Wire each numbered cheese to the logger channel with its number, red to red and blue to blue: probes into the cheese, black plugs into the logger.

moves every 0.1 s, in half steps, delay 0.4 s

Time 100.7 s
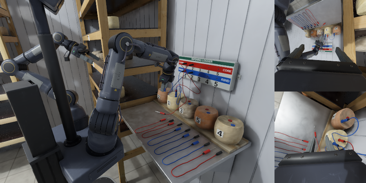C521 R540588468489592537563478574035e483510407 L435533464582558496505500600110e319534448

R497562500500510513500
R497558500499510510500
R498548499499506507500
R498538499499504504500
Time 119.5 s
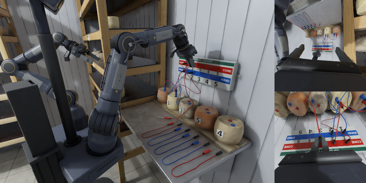C521 R581546458552582525457500590011e486509401 L435533464582558496505500600110e319534448

hold
hold
hold
R498498496
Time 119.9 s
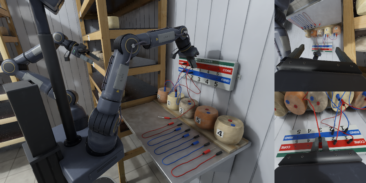C521 R584548460552582525457500590011e488510403 L435533464582558496505500600110e319534448

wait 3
R506498502500498500500
R516498506
R522498508
R521498510
R519498508
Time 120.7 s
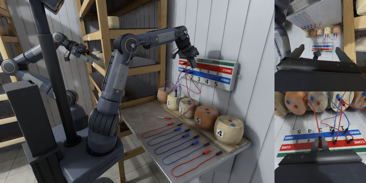C521 R584548459552582525457500590011e488510403 L435533464582558496505500600110e319534448

R519498506501500498500
R518498507
R520498507
R522496508503500497500
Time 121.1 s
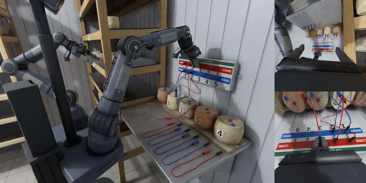C521 R588548461551582525456500590011e492513406 L435533464582558496505500600110e319534448

R526494509502500494500
R531494510504500493500
R532492512503500490500
R534492513
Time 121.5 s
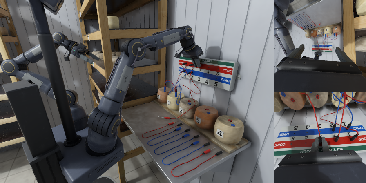C521 R591548463551582525456500590011e496516409 L435533464582557496505500600110e319534448

R526494509
R506498500503500497500
R492502494500500500500
R489502491
